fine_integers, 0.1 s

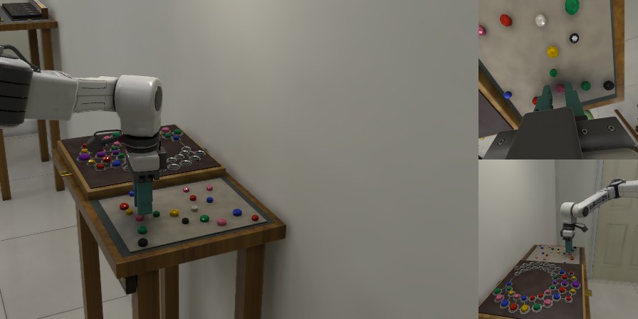R 668 -246 33, 0 1 -100, -37 -93 -1, 26. Base. Camera 107 -1163 600, 61 69 -40, 76 -65 4
66804,-24623,3298,-30798,5886,41,2552,0,0,0

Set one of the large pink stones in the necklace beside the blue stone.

66754,-24698,2765,-30858,5858,74,2553,-6,-12,-1
